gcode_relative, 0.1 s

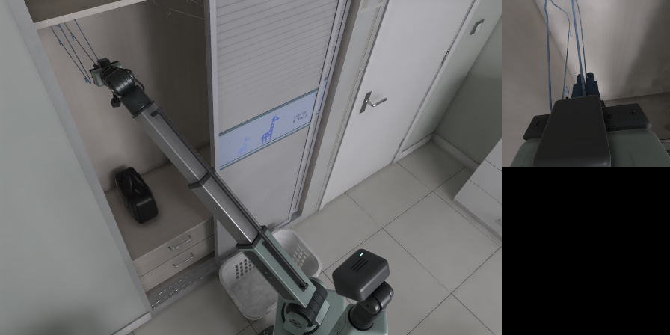R 880 -429 1613, 66 -66 -34, -71 -71 0, 6. Camera 244 571 2418, 6 -64 -77, -99 -16 5

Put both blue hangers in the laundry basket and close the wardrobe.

G91 G1 X-1.8 Y1.8 Z5.2 A0.0 B0.0 C0.0 S0.0
